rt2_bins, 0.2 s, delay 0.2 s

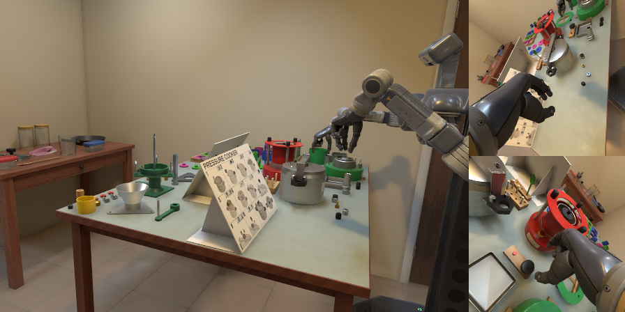R 487 -324 170, 0 0 -100, 96 30 0, 43, tips 15 7 124, 15 86 126, 6 44 74, -10 40 66, -22 39 59. L 359 352 314, 0 1 -100, -62 79 0, 21, tips 15 -29 124, 24 -65 125, 6 -65 126, -10 -40 66, -22 -39 60. Base. Camera 369 1457 493, 32 -92 -21, -94 -33 4

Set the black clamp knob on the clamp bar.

0 128 127 103 127 128 132 142 128 128 128 128 128 128 128 128 128 128 128 128 128 128 128 128 128 128 128 128 128 199 128 128 128 128 128 128 128 128 128 128 128 128 128 128 128 128 128 128
